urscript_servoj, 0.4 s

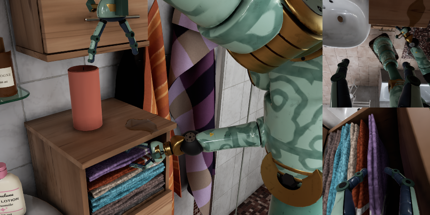R joints 13 8 -42 72 -109 6 137, 418 65 165, 70 65 -29, 38 0 92, 27, tips 0 -19 97, 0 18 97. L joints 140 55 -127 123 -65 81 -33, 307 185 482, 0 0 -100, 0 -100 0, 83, tips 0 50 96, 0 -49 97. Torso joints 661. Camera -135 513 592, 65 -66 -37, -71 -70 1
servoj([0.2281, 0.1344, -0.7351, 1.2501, -1.8965, 0.1073, 2.3888]) # right
rq_move(174) # right
set_thumb([0.000, -0.019, 0.097]) # right
set_index([0.000, 0.018, 0.097]) # right
servoj([2.4437, 0.9614, -2.2211, 2.1418, -1.1275, 1.4215, -0.5828]) # left
rq_move(0) # left
set_thumb([0.000, 0.050, 0.096]) # left
set_index([0.000, -0.049, 0.097]) # left
set_torso([0.661])

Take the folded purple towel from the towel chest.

servoj([0.4992, 0.2507, -1.3111, 1.0847, -1.9494, -0.4462, 2.7438]) # right
rq_move(175) # right
servoj([2.4451, 0.9654, -2.2217, 2.1435, -1.1284, 1.4229, -0.5843]) # left
